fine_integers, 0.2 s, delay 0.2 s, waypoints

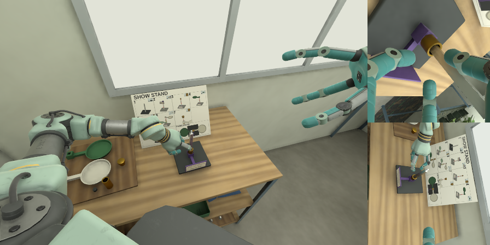R 463 -73 1353, -9 84 -54, 95 24 20, 142, tips 0 -82 147, 71 41 147, -71 41 147. L 496 226 965, 47 -31 -83, 82 50 28, 40, tips 0 29 147, 23 -13 146, -26 -13 147. Base. Head 25 42. Camera 101 36 1520, 67 31 -67, 42 -91 0
46305,-7284,135331,-13236,-18948,-9487,14210,0,-8181,14668,7069,4080,14674,-7070,4080,14674,49641,22643,96549,13376,21650,-169,4028,0,2893,14658,2303,-1308,14588,-2567,-1349,14673,0,0,0,4370,7321

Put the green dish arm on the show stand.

46516,-7298,135231,-13236,-18938,-9482,14210,0,-8180,14669,7067,4079,14675,-7068,4079,14675,49492,22747,96886,13440,21844,-194,4186,0,2924,14641,2446,-1387,14604,-2643,-1336,14666,2,-6,2,4397,7309
